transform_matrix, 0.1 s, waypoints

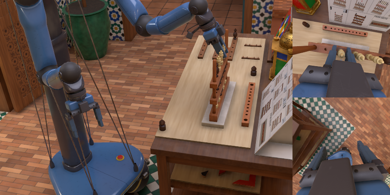R 417 -358 967, 27 -11 -96, -39 -92 0, 94. L 704 189 1083, 44 12 -89, 27 -96 0, 29. Base. Camera 1334 -1190 1890, -50 66 -55, 83 56 -8
right matrix: 0.879 -0.394 0.270 0.417 -0.377 -0.919 -0.114 -0.358 0.293 -0.002 -0.956 0.967; gripper: 0.094
left matrix: 0.858 0.266 0.439 0.704 0.238 -0.964 0.119 0.189 0.455 0.002 -0.890 1.083; gripper: 0.029
base: 0.000 0.000 0.000

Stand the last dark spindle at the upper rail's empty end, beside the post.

right matrix: 0.884 -0.383 0.267 0.417 -0.367 -0.924 -0.110 -0.358 0.289 0.000 -0.957 0.968
left matrix: 0.858 0.266 0.439 0.664 0.238 -0.964 0.120 0.184 0.455 0.002 -0.891 1.104
